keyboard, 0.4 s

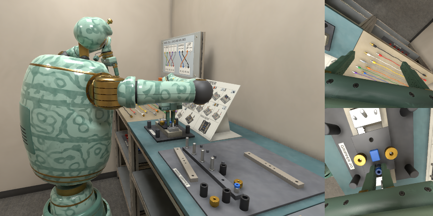R 42 323 1004, 0 100 0, 94 0 35, 14. L -305 114 1269, 16 98 13, -65 0 76, 110. Base. Camera 388, 0 24 97, 100 0 0

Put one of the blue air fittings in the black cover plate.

R> r1 z11
